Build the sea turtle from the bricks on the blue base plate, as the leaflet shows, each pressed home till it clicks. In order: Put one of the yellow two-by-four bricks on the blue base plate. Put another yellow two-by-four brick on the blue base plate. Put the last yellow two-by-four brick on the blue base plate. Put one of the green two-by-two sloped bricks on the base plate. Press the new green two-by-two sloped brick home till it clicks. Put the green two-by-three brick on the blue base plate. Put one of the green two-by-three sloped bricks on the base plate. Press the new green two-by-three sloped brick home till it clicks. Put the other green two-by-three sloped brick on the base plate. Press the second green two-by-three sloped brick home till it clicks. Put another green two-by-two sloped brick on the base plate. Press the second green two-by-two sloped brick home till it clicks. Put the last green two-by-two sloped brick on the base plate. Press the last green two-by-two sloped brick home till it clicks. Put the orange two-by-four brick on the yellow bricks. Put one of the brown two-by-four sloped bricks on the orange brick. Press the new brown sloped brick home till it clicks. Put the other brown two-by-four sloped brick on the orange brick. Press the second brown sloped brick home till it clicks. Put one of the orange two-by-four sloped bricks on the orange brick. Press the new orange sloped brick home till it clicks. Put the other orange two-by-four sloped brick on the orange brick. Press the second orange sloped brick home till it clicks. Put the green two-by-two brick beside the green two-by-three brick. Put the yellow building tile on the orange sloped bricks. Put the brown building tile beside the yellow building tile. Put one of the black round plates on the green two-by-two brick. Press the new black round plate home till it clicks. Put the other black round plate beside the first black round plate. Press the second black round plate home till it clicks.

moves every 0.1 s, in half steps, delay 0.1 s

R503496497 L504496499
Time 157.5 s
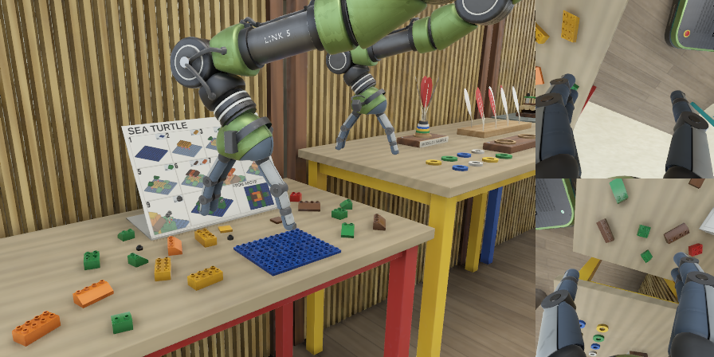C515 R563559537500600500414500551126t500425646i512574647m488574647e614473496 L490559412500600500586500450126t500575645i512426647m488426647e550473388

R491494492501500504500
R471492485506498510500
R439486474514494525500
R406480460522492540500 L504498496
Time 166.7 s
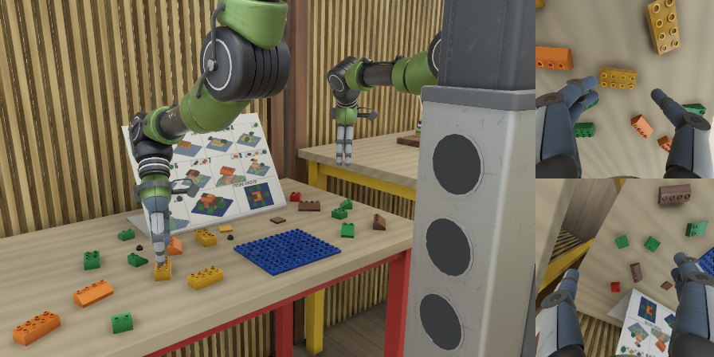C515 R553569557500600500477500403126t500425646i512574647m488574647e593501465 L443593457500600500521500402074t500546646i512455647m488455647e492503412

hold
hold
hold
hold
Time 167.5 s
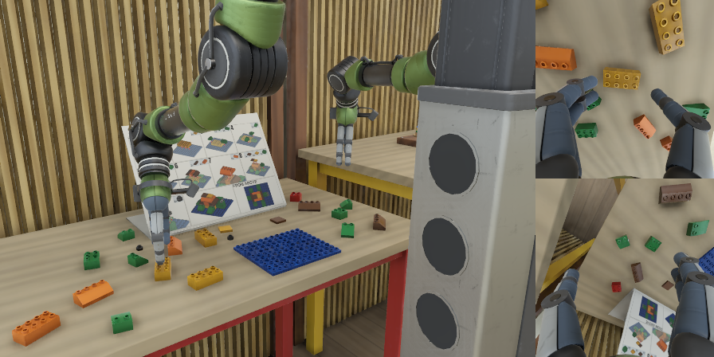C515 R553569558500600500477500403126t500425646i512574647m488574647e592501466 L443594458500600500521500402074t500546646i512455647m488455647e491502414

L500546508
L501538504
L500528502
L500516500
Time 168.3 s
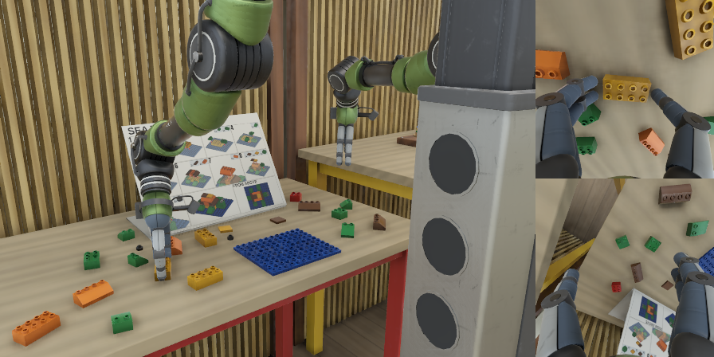C515 R553569558500600500477500403126t500425646i512574647m488574647e592501466 L443603459500600500521500402074t500546646i512455647m488455647e486500420

hold
Lt500495500i500505500m500505500
hold
hold
Lt500495500i500505500m500505500
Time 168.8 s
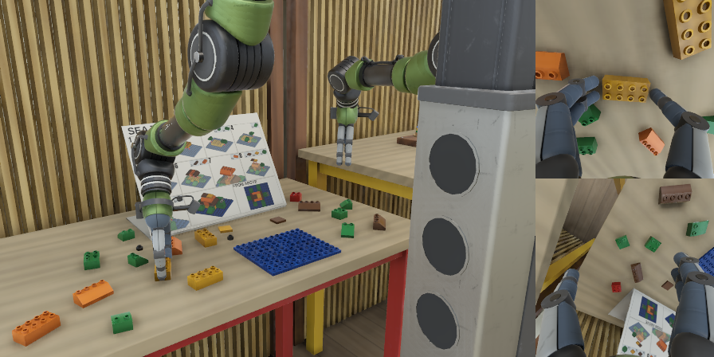C515 R553569558500600500477500403126t500425646i512574647m488574647e592501466 L443603459500600500520500402068t500543646i512458647m488458647e486500420

Lt500495500i500505500m500505500
Lt500495500i500505500m500505500
Lt500494499i500504499m500504499
Lt500480495i500515497m500515497
Lt500467489i500525494m500525494
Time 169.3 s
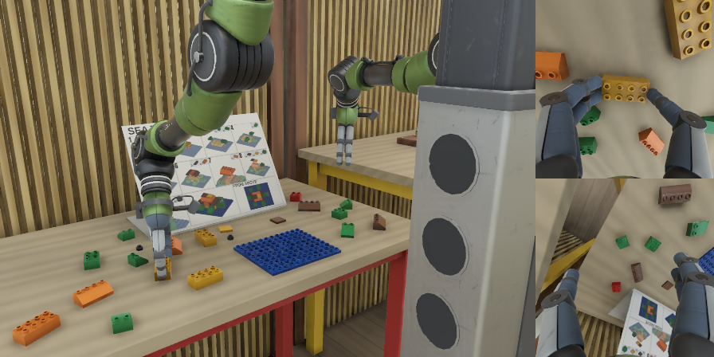C515 R553569558500600500477500403126t500425646i512574647m488574647e592501466 L443603459500600500520500402060t500539646i512462647m488462647e486500420

Lt500463487i500529493m500529493
Lt500464487i500531492m500531492
Li500532492m500532492
L506488501500498500500
L517468506
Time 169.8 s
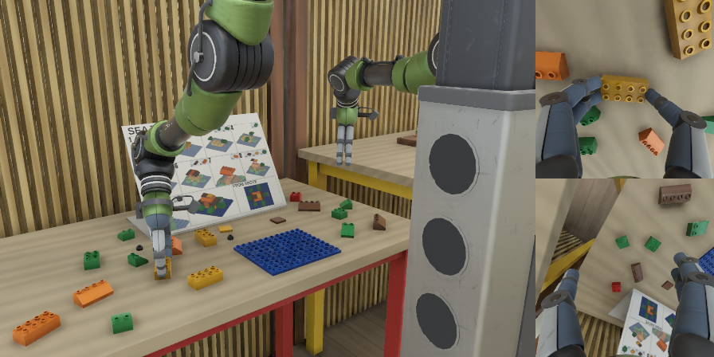C515 R553569558500600500477500403126t500425646i512574647m488574647e592501466 L443603459500600500520500402057t500536644i512462646m488462646e486500420

L547456519502492500500
L588454538502486500500
L624464558504480501500
L644476573508476502500
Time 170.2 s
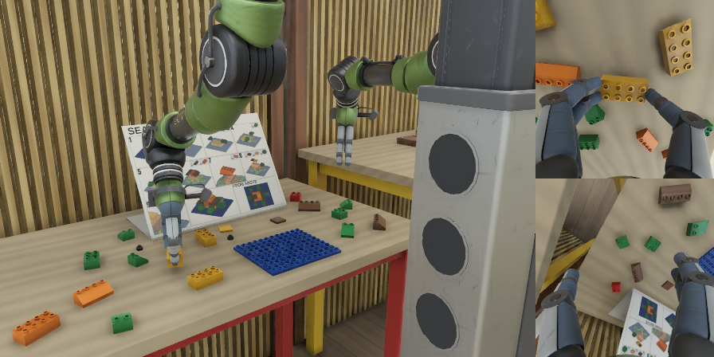C515 R553569557500600500477500403126t500425646i512574647m488574647e592501466 L451597463500600501525501403057t500536644i512462646m488462646e491502417

L653486577508472502500
L658490574506470499500
L662490566503470497500
L666488555497470495500
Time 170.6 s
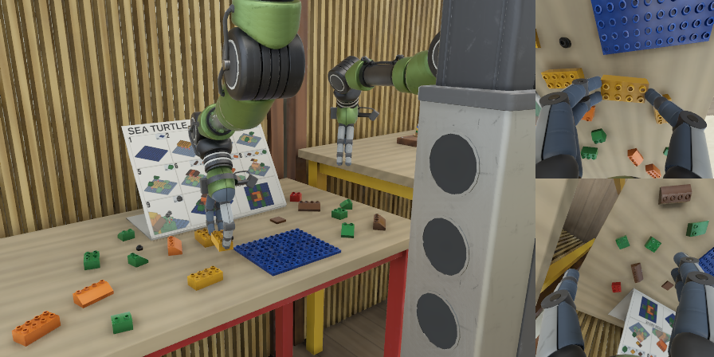C515 R553569558500600500477500403126t500425646i512574647m488574647e592501466 L476594476498600504540504408057t500536644i512462646m488462646e497503415

L663490548495472495500
L656498545495476495500
L629512539497480495500
L590528528
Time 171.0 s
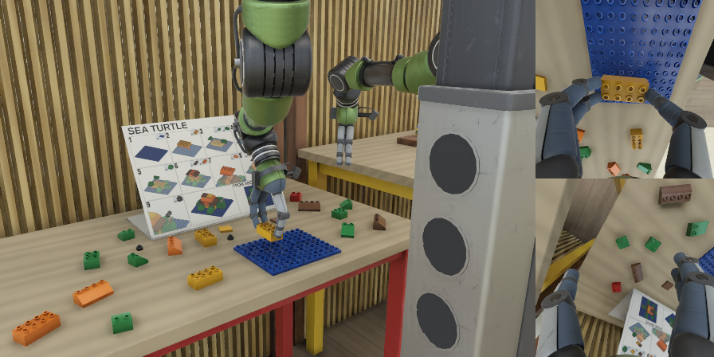C515 R553569558500600500477500403126t500425646i512574647m488574647e592501466 L502593484499600501553501415057t500536644i512462646m488462646e502503419

L551530517498492498500
L523522507
hold
L502502498
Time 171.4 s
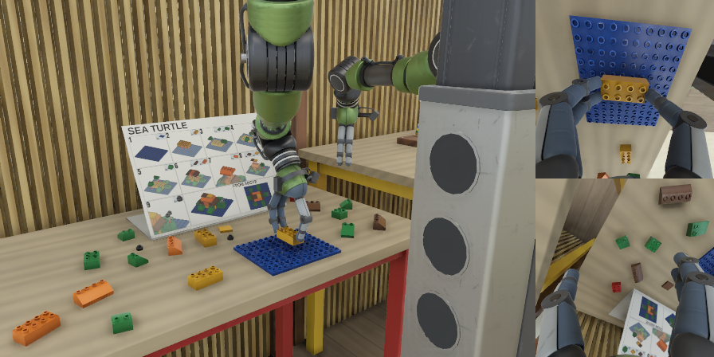C515 R553569558500600500477500403126t500425646i512574647m488574647e592501466 L511597487500600499557500418057t500536644i512462646m488462646e504501425

R501498496
hold
hold
L504502499502500500500
L507508497504498499500
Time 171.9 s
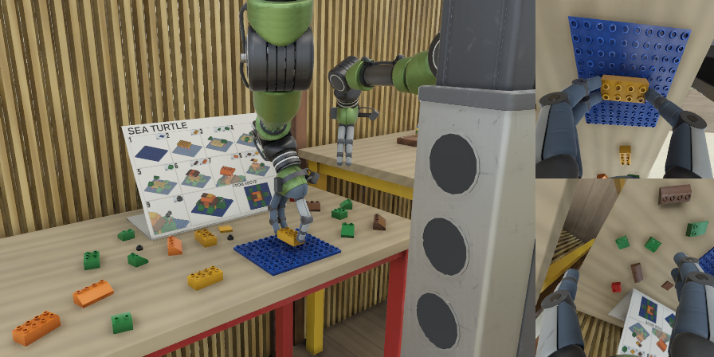C515 R554569557500600500477500403126t500425646i512574647m488574647e592501466 L511598487500600500557500418057t500536644i512462646m488462646e504501425

L507512495
L505514495
L503512497502500500500
L500510498
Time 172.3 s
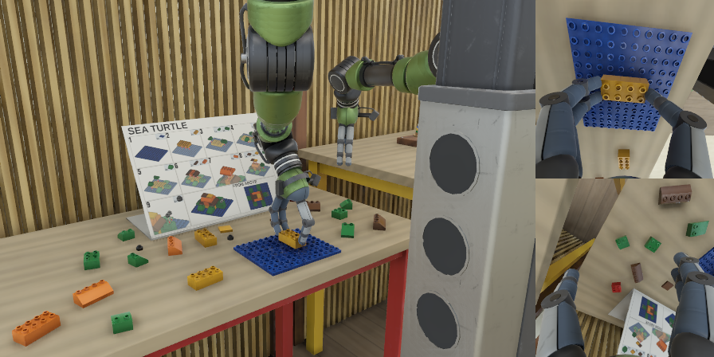C515 R554569557500600500477500403126t500425646i512574647m488574647e592501466 L512599487500600501558501418057t500536644i512462646m488462646e504501425

hold
hold
L500500498
L500500498
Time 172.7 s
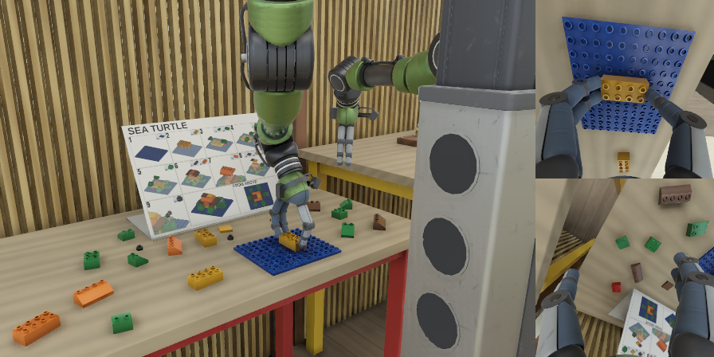C515 R554569557500600500477500403126t500425646i512574647m488574647e592501466 L512601487500600502557501418057t500536644i512462646m488462646e504501425

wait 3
L501508496
L499514494
L499522494
L498528491
L498532489498500500500
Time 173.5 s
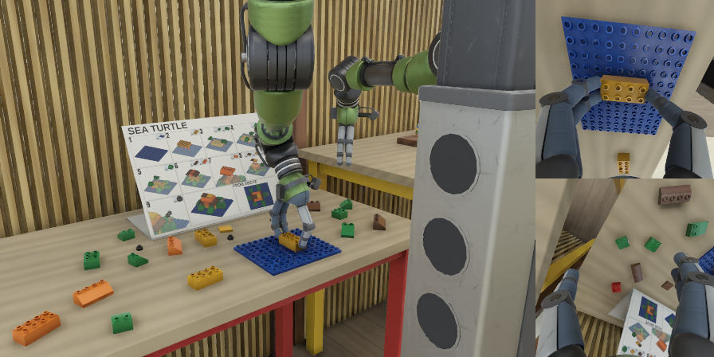C515 R554569557500600500477500403126t500425646i512574647m488574647e592501466 L512601487500600502557502418057t500536644i512462646m488462646e504500426

L498532489
hold
hold
Lt500464488i500530492m500530492
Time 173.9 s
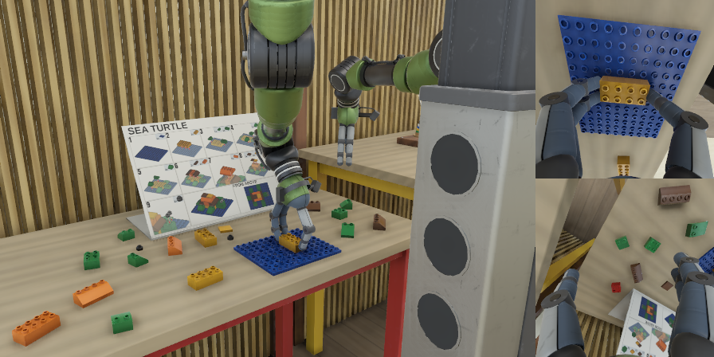C515 R554569557500600500477500403126t500425646i512574647m488574647e592501466 L512603487500600502558502418057t500536644i512462646m488462646e504500428

hold
hold
L499512494t500481496i500516498m500516498
L500498498t500501500i500501501m500501501
L500494500t500502500i500499501m500499501
